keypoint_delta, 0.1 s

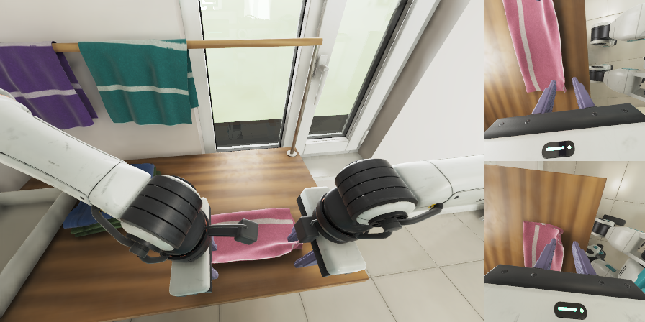R 124 421 169, -9 99 14, 12 16 -98, 42. L -66 421 147, 6 99 16, 13 15 -98, 42. Base. Head 0 42. Camera 466, 0 67 74, 100 0 0

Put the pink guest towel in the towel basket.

R501492506503505489504499489 L499492505498499489498504489 B500500500 E499500
